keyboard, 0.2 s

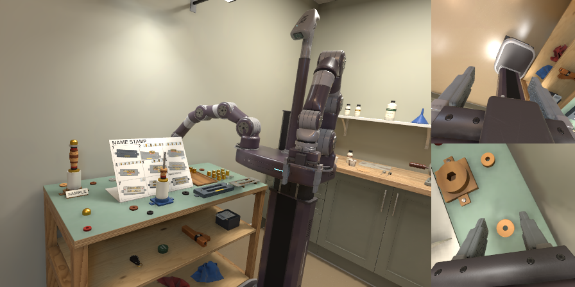R -331 450 1503, -47 85 -25, -47 0 88, 55. L 318 260 806, 1 100 1, -82 0 58, 94. Base. Camera 1363, 2 18 98, 100 -10 0

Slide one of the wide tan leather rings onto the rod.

R> d1 f18
